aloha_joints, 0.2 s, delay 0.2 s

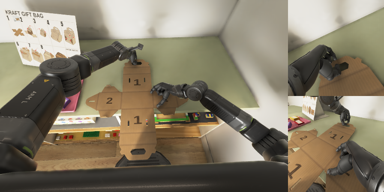R joints 23 42 -44 106 61 -43 30, 412 -78 815, -19 57 -80, 94 33 1, 51, tips 17 1 125, 15 90 126, 6 44 75, -10 41 66, -22 39 59. L joints 75 5 -100 37 70 -28 52, 695 23 814, 6 -31 -95, -100 -1 -6, 7, tips 18 -30 107, 19 -60 108, 6 -44 67, -10 -40 59, -21 -39 54. Torso joints 313. Base. Head -2 57. Camera 73 -4 1390, 52 -2 -85, -4 -100 0
[1.303, 0.093, -1.752, 0.637, 1.227, -0.482, 0.914, 0.07, 0.018, -0.030, 0.107, 0.019, -0.060, 0.108, 0.006, -0.044, 0.067, -0.010, -0.040, 0.059, -0.021, -0.039, 0.054, 0.405, 0.732, -0.767, 1.856, 1.073, -0.756, 0.515, 0.53, 0.017, 0.001, 0.125, 0.015, 0.090, 0.126, 0.006, 0.044, 0.075, -0.010, 0.041, 0.066, -0.022, 0.039, 0.059, 0.313, 0.000, 0.000, 0.000, -0.040, 0.993]

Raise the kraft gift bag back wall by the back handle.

[1.388, 0.338, -1.742, 1.215, 0.488, -0.630, 1.607, 0.00, 0.019, -0.038, 0.102, 0.019, -0.051, 0.103, 0.006, -0.044, 0.064, -0.011, -0.042, 0.056, -0.021, -0.040, 0.052, 0.401, 0.727, -0.777, 1.844, 1.064, -0.761, 0.510, 0.38, 0.009, 0.006, 0.124, 0.014, 0.086, 0.126, 0.006, 0.044, 0.075, -0.010, 0.040, 0.065, -0.021, 0.039, 0.059, 0.312, 0.000, 0.000, 0.000, -0.041, 0.993]
